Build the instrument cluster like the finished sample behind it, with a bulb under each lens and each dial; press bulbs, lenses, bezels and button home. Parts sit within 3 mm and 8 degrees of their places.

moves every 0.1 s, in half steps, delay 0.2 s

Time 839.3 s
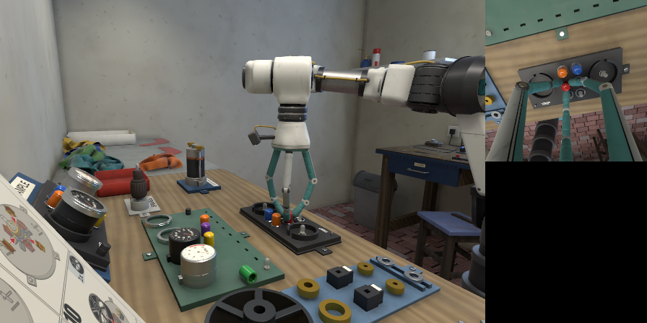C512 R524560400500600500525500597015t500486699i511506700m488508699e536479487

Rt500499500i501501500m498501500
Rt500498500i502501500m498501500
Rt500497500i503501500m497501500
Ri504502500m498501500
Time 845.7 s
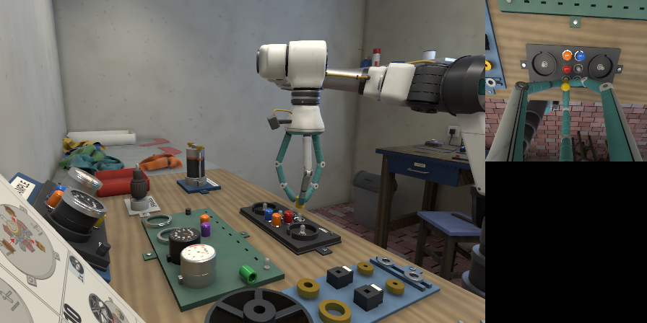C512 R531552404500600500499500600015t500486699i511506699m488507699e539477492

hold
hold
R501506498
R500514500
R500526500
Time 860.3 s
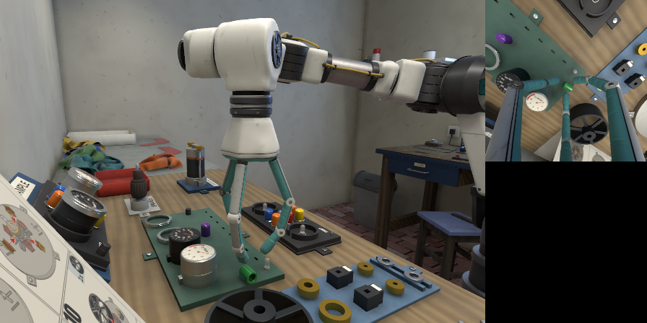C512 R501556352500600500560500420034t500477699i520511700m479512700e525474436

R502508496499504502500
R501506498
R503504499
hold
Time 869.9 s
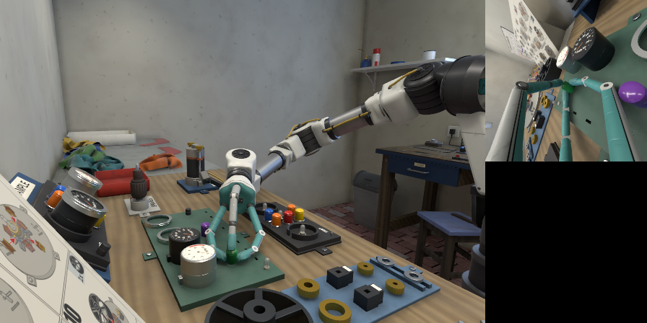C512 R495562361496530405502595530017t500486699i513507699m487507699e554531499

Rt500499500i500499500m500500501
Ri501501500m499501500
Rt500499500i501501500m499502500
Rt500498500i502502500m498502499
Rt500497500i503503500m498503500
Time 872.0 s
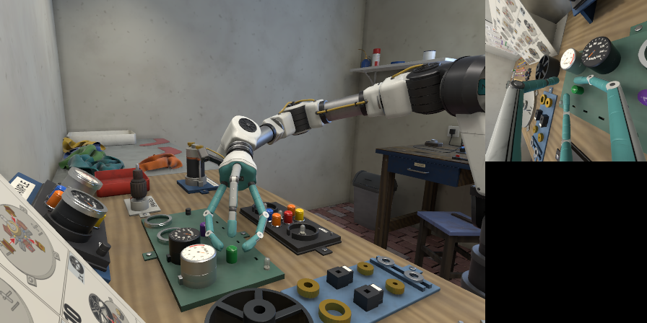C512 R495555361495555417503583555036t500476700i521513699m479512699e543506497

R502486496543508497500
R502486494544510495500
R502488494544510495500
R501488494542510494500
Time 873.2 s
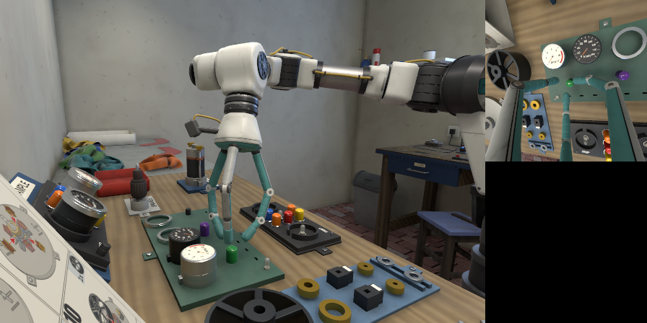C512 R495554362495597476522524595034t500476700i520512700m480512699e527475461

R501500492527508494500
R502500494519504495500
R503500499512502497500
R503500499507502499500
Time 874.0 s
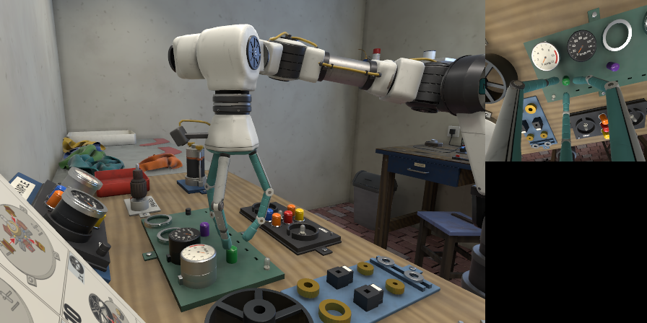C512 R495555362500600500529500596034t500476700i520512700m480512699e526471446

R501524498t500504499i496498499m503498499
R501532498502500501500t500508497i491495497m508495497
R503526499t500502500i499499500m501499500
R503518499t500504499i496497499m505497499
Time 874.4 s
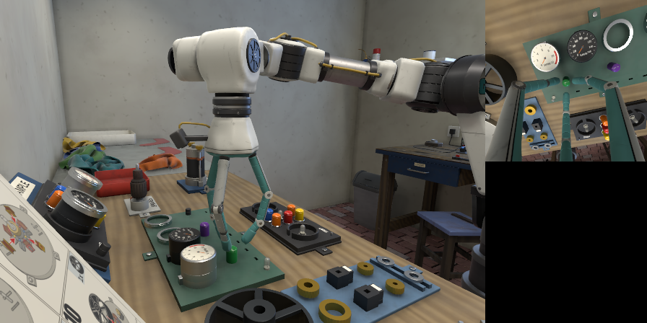C512 R495557362500600500529500596028t500480699i517510699m482511699e525473445

R503510499t500497502i503502502m498501502
R503506499
Rt500497501i503502501
hold
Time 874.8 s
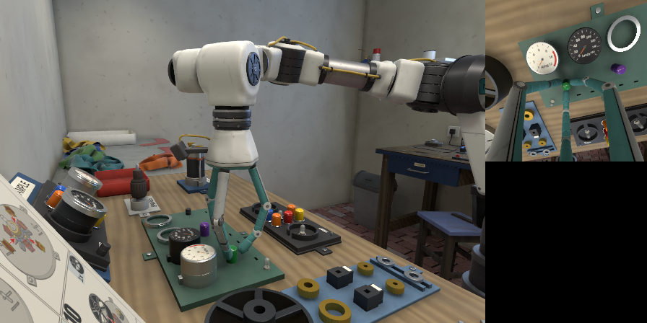C512 R494561362500600500529500596022t500482699i514508699m485508699e525474445

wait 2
Rt500503500i497498500m503499500
Rt500505500i496497500m505497500
Rt500505500i496497500
Rt500505500i495498500m504497500
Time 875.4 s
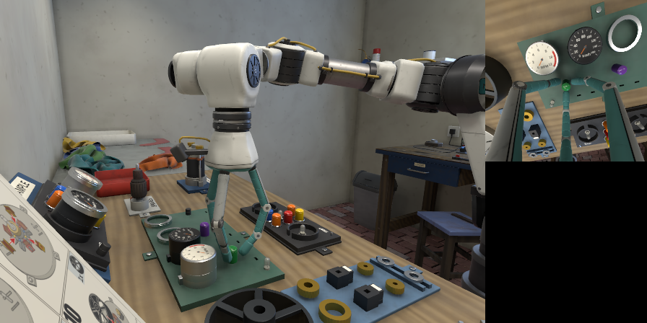C512 R495561362500600500529500596020t500483700i514508700m486508700e525474445

Rt500501500i499500500m501499500
Rt500505498i494497497m506496497
R503498499t500505498i493495497m509495497
R503490499t500507498i492495497
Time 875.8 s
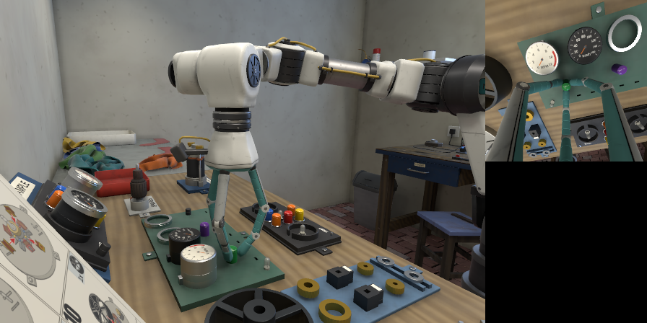C512 R495561362500600500529500596016t500485700i513508700m488507700e525474445

R504482502t500506498
R509472510500502500500
R518468525500506500500m508496497
R532466553500510500500
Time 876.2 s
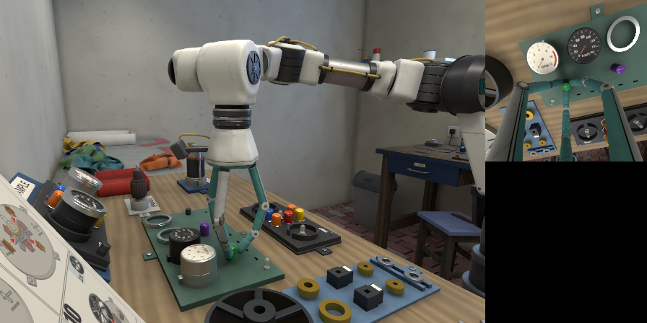C512 R495559363500600500529500596015t500486699i512507699m488507700e525473446

R548466577500514500500
R558470594500518500500
R562474600500520500500e525480609
R562480600501520498500e532482609
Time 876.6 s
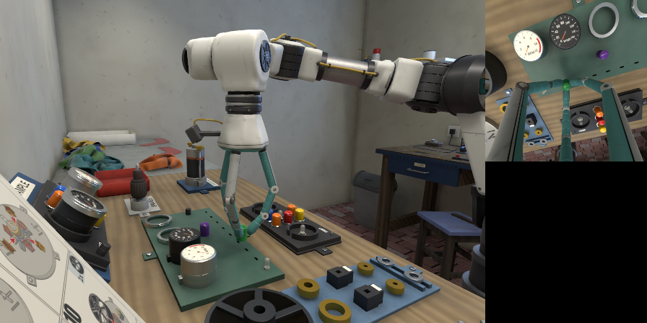C512 R501553374499600500537500593015t500486699i512507699m489507700e528470459

R562484600501520498500
R562488600501520498500
R560490599501520498500
R554496588501518498500
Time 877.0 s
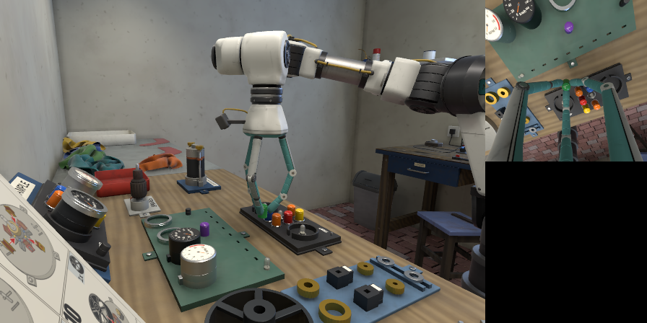C512 R512551392499600499548501588015t500486699i512507699m489507700e534467478

R544502571503514499500
R531508546503510499500t500505499i493494498
R518512525
R509512510
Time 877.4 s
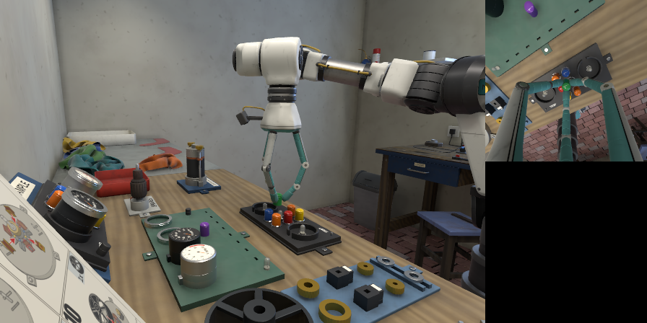C512 R520551405500600500556501583015t500486699i512507699m489507700e540468491

R506510502
hold
hold
hold
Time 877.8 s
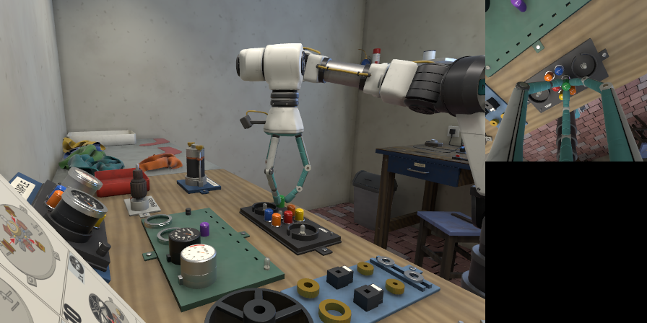C512 R521553407500600500556500583015t500486700i513506700m489507700e541469492

R503506499
R503514499
R503526499
R501530498
R501526498
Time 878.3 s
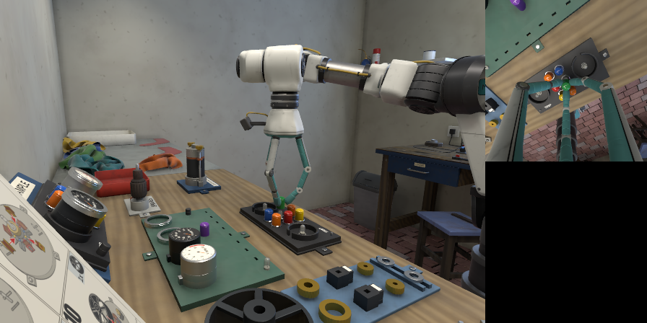C512 R521555407500600500556500583015t500486700i513506700m489507700e540470492

R503518497e499504502
R503510499
R503506499
Ri492496497
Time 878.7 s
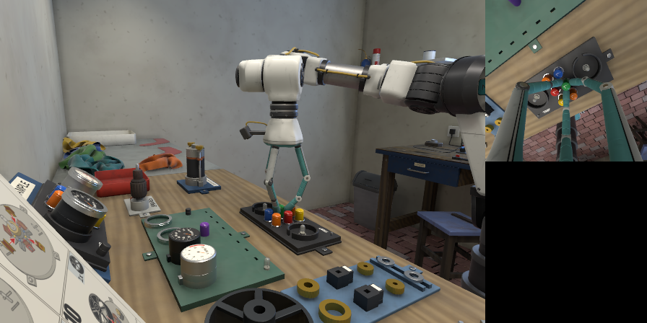C512 R521559406500600500556500583015t500486700i513506700m489507700e540471491

hold
hold
Rt500504499i494496498m506497498
Rt500501499i498499499m502499499
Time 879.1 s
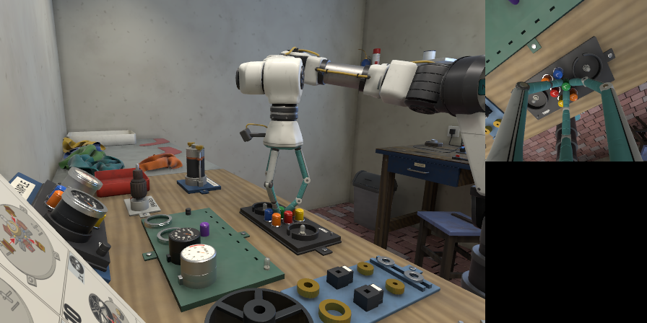C512 R521560407500600500556500583015t500486700i512507700m489507700e540471491

Rt500499500i501500500m499500500
Rt500499500i501501500m499501500
Rt500498500i502501500m499501500
Rt500497500i502501500m498501500
Rt500498500
hold
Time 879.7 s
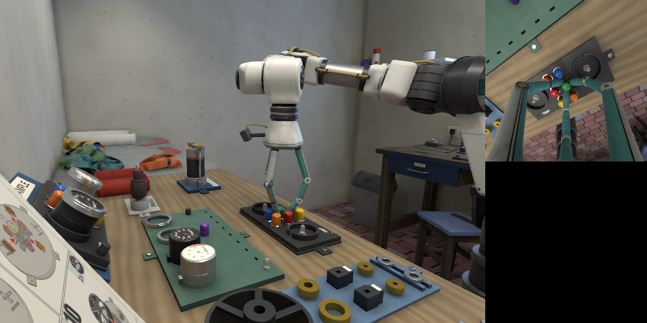C512 R521560407500600500556500583019t500484699i514508700m487508700e540471491

hold
R503492499
R503484499
R503476499
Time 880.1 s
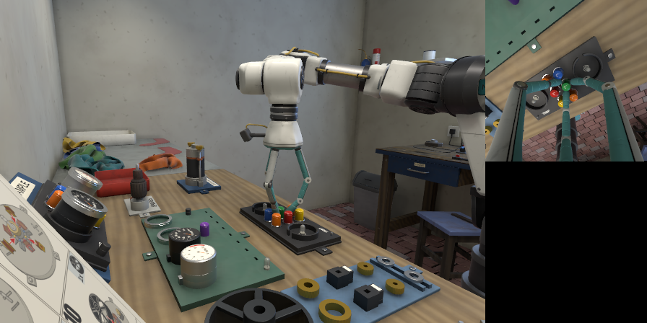C512 R521560407500600500556500583022t500482700i515509700m485508700e540471492

R503472499
R503476499
R503482499
R503490499
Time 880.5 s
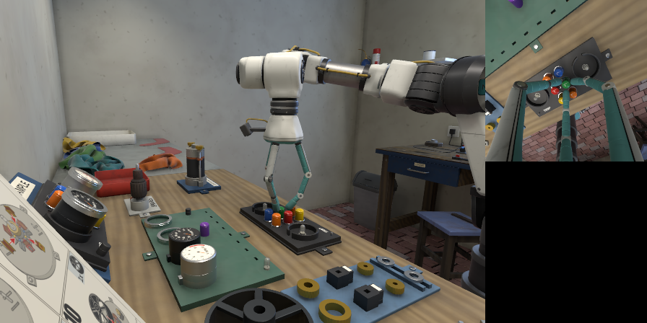C512 R521556407500600500556500583022t500482700i515509700m485508700e540471492

hold
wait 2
Rt500505500i495497500m505497500
hold
Rt500505500i495497500m505497500
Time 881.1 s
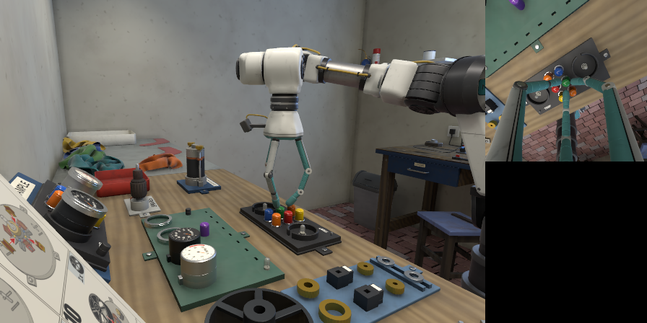C512 R521555407500600500556500583022t500482700i515509700m485508700e541470492

Rt500505500i495497500m505497500
Rt500505500i495497500m505497500
Rt500505500i495497500m505497500
Rt500505500i495497500m505497500
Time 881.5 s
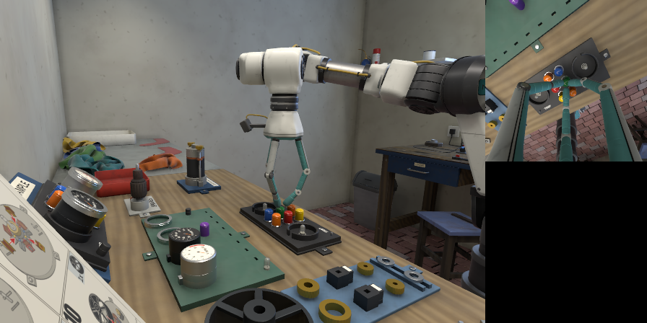C512 R521555407500600500556500583007t500490700i508505700m492505700e541470492

Rt500505500
R503502499t500503499i495497498m505497498
R503510499t500506498i492495497m508495497
R503522497i491495496m509495496
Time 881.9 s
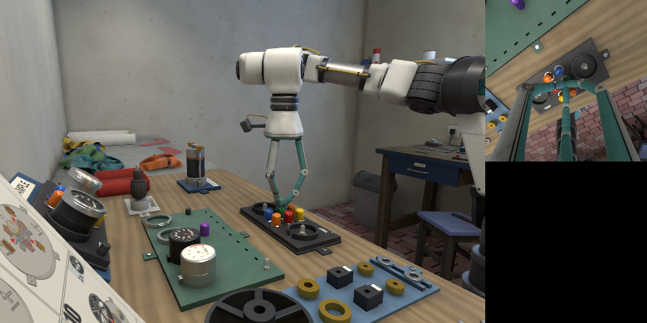C512 R521555407500600500556500583000t500494700i505503701m495503701e541470492

R503536497
R501542498i492496497
R500542500t500507498i490495497m510495497
R500526500t500506498
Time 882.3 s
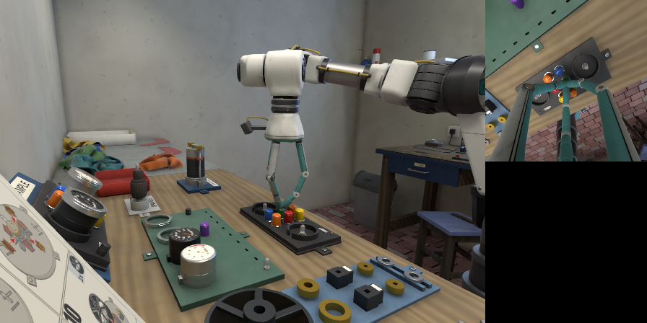C512 R521556406499600500556501583000t500495699i505503699m495503699e540471492

R500504500
R502488501e506494507
R507482503e509492510
R522480509e515490522
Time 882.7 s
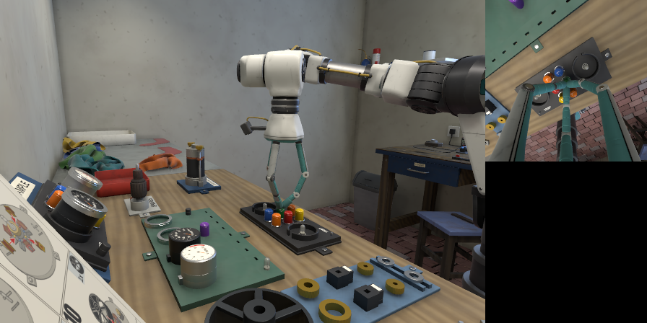C512 R521556406500600500556500583000t500495699i505503700m495503700e540471492

R542484520
R547498522
R537516516
R518532508
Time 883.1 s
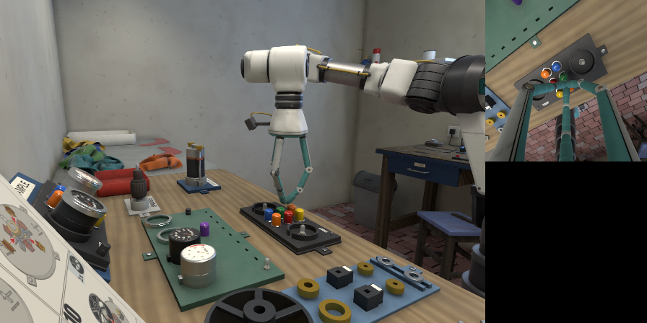C512 R526553409500600500556500583000t500495699i505503700m496503700e543469495

R506544501t500505498i492495497m508495497
R503542499
R501542498
R498526499t500507498i490495498m509495498
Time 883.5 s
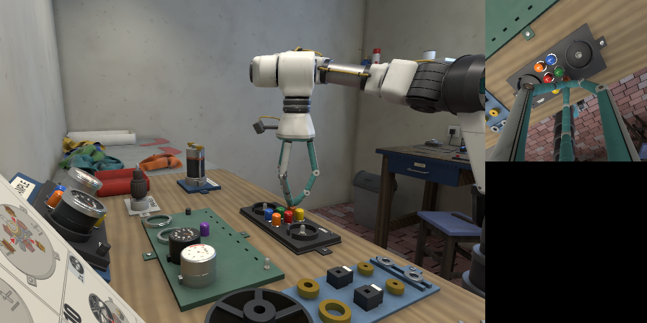C512 R528556410499600500556501583000t500494699i506502699m496503699e543471496

R500502500
R501488498
R505482493
R512480481e498486490
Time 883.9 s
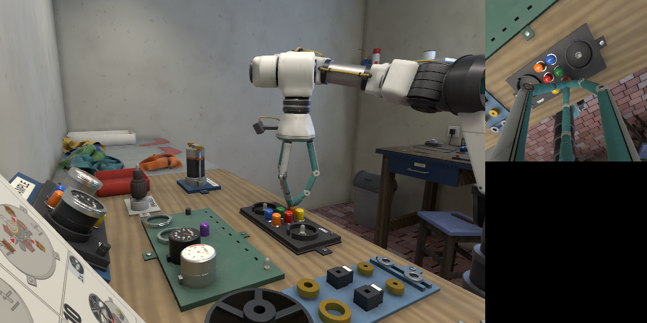C512 R528556410500600500556500583000t500495699i505503700m496503700e543471496

R525484463e488480473
R525498456
R519514465
R512532483
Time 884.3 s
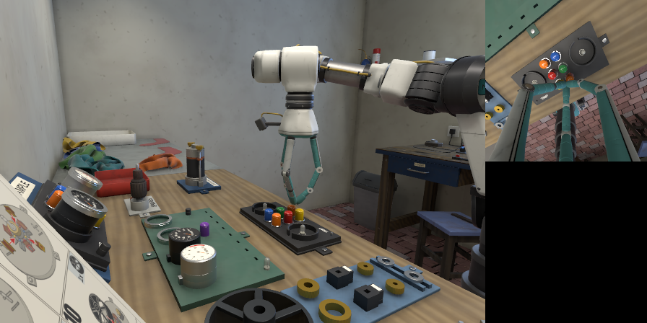C512 R530554405500600500556500583000t500495699i505503700m496503700e541468492

R504544495t500505499i492496497m508495497
R502542501
R500540500
R500526500t500507498i489495498m509494498
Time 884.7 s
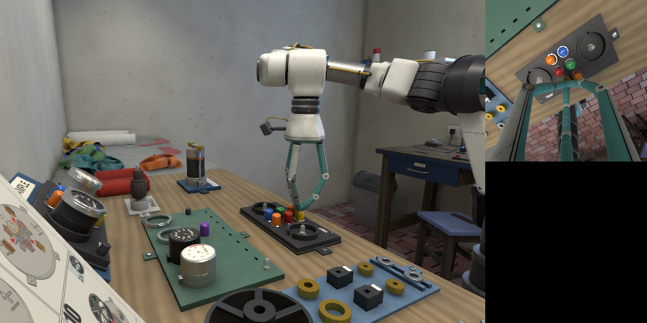C512 R531556403499600500556500583000t500494700i506503699m496503699e539469490

R500504500
R498488499
R496482498
R485480489
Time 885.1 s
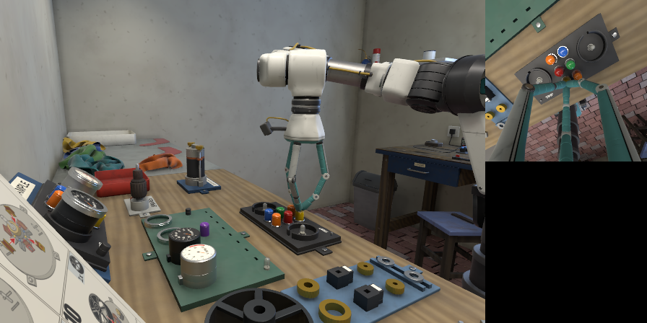C512 R531556403500600500556500583000t500495700i505503700m496503700e539469490

R466484479e494490484
R461500475
R469516480
R489532491
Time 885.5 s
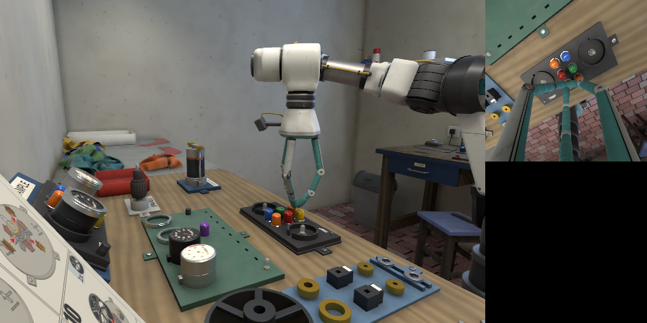C512 R526554401500600500556500583000t500494700i505503701m496503701e538468487

R499542497
R502542501t500505498i492496497m508496497
R500542500
R500528500t500507497i490494497m509494497
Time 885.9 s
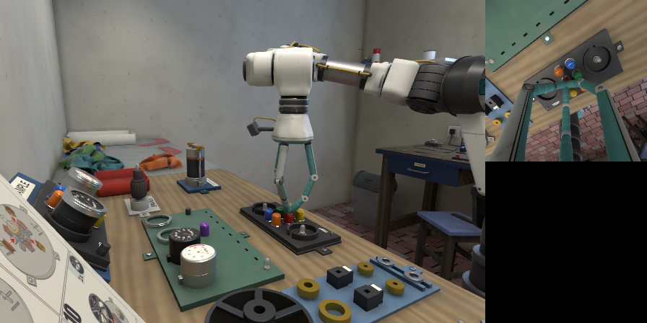C512 R524556400500600500556500583000t500495700i505503699m496503699e537469486

R500504500
R498488499i490494498
R494480498
R485480489
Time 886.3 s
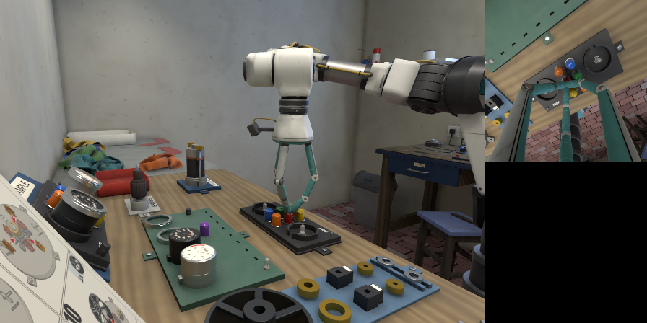C512 R524556400500600500556500583000t500495699i505503700m495503700e537469486

R467484480e493494482
R461500475t500507498e489496476
R469516480
R489534491
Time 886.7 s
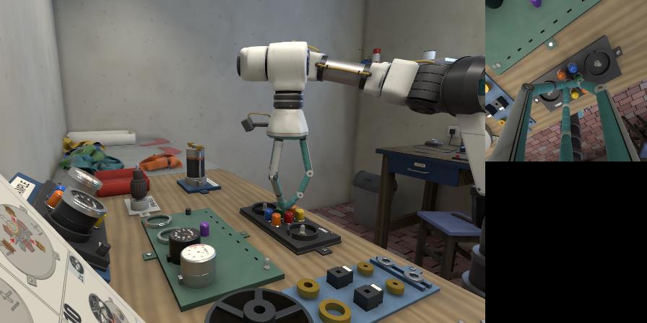C512 R519553397500600500556500583000t500495699i505502700m496503700e536468483

R499542497t500505498i492496497m508496497
R503542499
hold
R500526500t500507498i490494498m509494498
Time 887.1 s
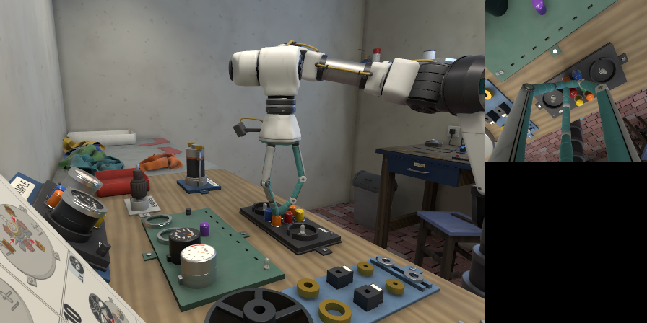C512 R518556396500600500556500583000t500495699i505503699m496503699e535469482

R500502500
R500492500
R502490501m510494497
hold
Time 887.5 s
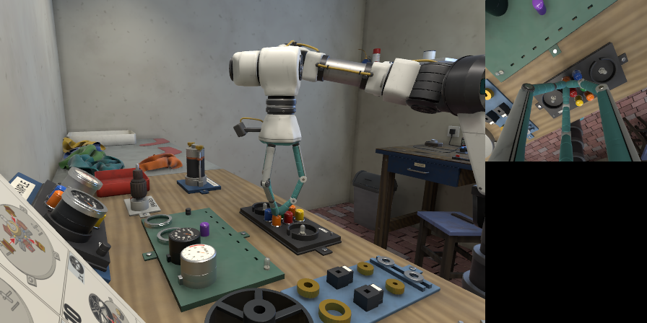C512 R517556396500600500556500583000t500495699i504503700m495503700e535469481

R504494500
hold
hold
R502492501
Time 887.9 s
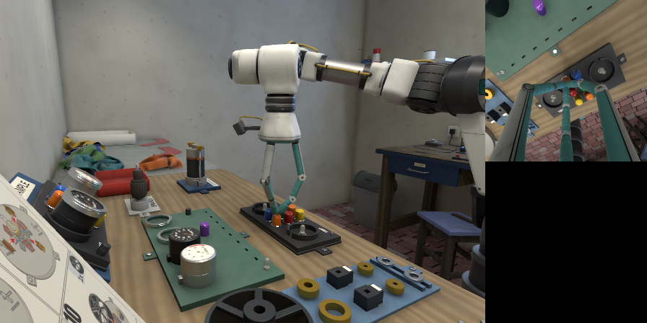C512 R517555396500600500556500583000t500495700i505502700m496503700e535469482

R499488508t500505498i492496497m508495497
R489488526
R480494542
R482510538
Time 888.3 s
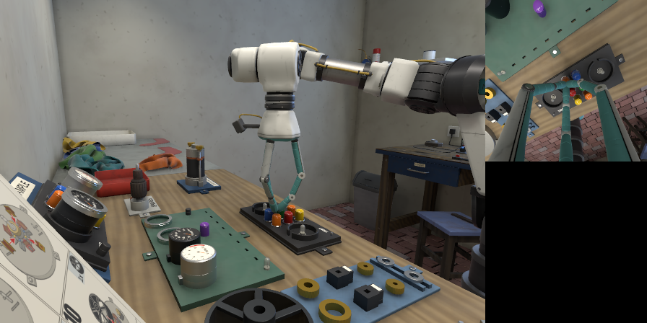C512 R517553398500600500556500583000t500494700i505502700m495502700e536469483

R490524524m508496497
R499540506e499516506
R501544498i493496497m507496497e496512498
R501542498
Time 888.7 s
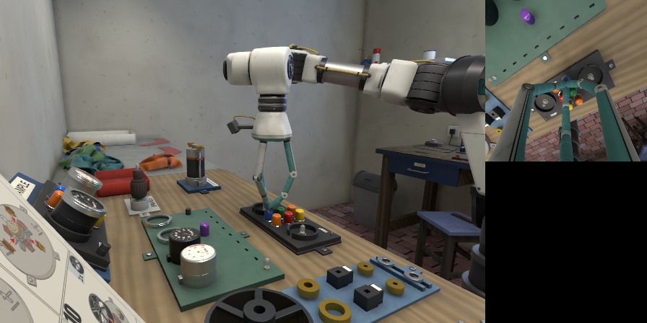C512 R514556403500600500556500583000t500494700i505502700m495502700e538471487

R499536497t500506498i491494497m509494497
R500516500i490494498
R500494500t500506499
R500490500
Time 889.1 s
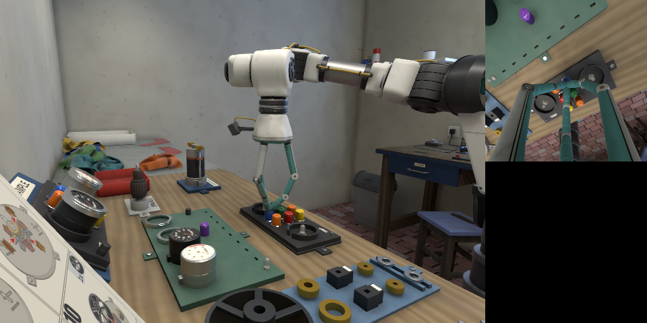C512 R514556403499600500556500583000t500495699i505503699m496503699e537470487

Rt500507498m510494497
hold
hold
hold
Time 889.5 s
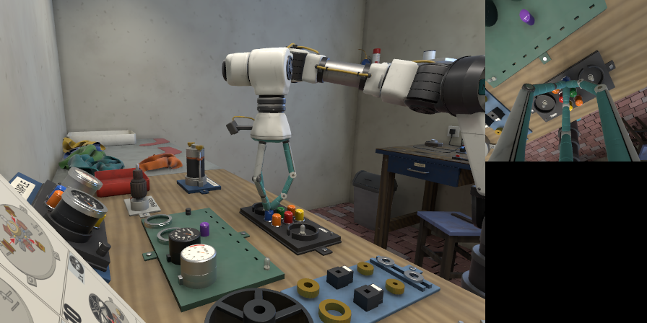C512 R514555403500600500556500583000t500495700i505503700m495503700e538470487

R502490496t500506497m509495496
R497482492t500497499i500500498m500500498
R483476478t500480500i516509500m484509500
R467476464t500470500i527516499m473516499
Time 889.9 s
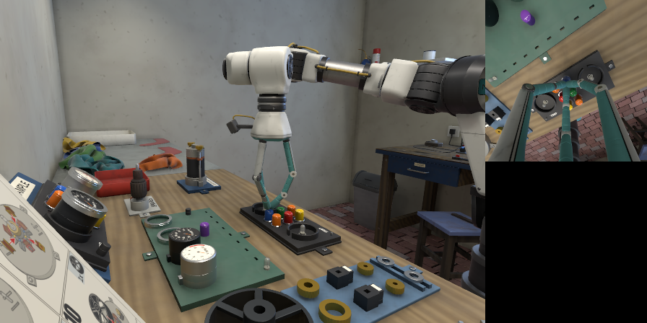C512 R513554403500600500556500583000t500494699i505502700m495503700e538469487

R447478445t500472500i526516500m474515500
R432480430t500485500
R423482419e467494410
R419486415e469498404
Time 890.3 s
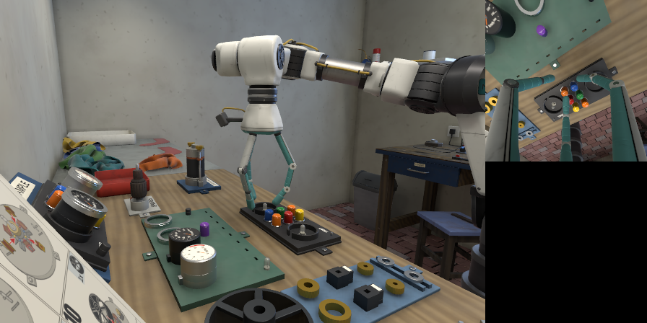C512 R505550395500600500556500583061t500462699i532519699m468518699e534468478

R417488414e472502399
R419492415e476508398
R419496415
R420498418
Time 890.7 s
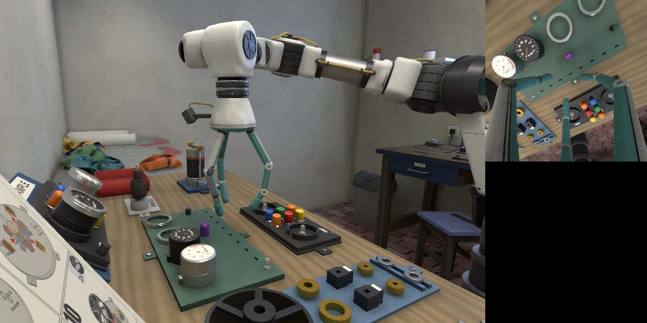C512 R491548381501600501556499583064t500461700i533520699m467519699e528467460

R431504427
R445508442
R464510461
R479510478
